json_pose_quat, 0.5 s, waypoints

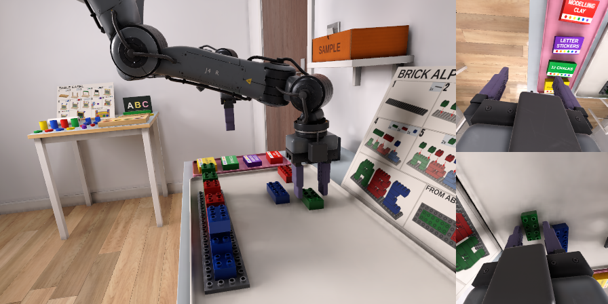R 485 -247 796, 0 0 -100, -100 -10 0, 44. L 320 140 881, 0 0 -100, 0 -100 0, 94. Base. Camera 323 -821 1062, -2 96 -28, 100 0 -7
{"right": {"position": [0.485, -0.247, 0.796], "rotation": [0.001, -0.741, 0.672, 0.000], "gripper": 0.044}, "left": {"position": [0.320, 0.140, 0.881], "rotation": [0.000, 1.000, 0.000, 0.000], "gripper": 0.094}, "base": [0.000, 0.000, 0.000]}

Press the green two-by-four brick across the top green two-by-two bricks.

{"right": {"position": [0.486, -0.247, 0.782]}}
